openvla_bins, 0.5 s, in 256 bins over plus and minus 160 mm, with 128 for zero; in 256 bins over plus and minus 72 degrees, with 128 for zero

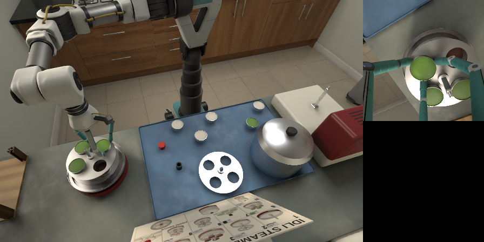R -287 90 703, 1 62 79, -67 59 -45, 49, tips 0 -32 199, 26 16 200, -26 15 199. Base. Camera 734, -1 -62 -79

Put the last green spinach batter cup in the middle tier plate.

128 128 128 128 128 128 93 128 121 128 136 133 128 119 133 128 128 128 128
